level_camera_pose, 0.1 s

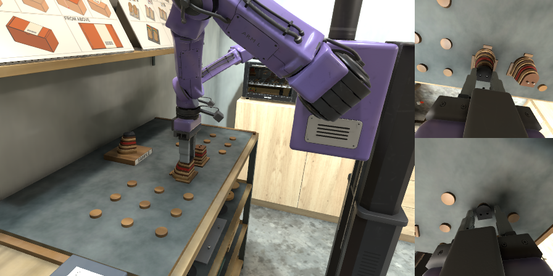R -59 410 1113, 1 100 0, -19 0 98, 47. L -44 359 786, 0 100 0, 32 0 95, 33. Base. Camera 443, 2 36 93, 100 -4 0
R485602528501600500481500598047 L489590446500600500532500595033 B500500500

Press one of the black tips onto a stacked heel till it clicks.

R485603528501600500481500598047 L489590446500600500532500595023
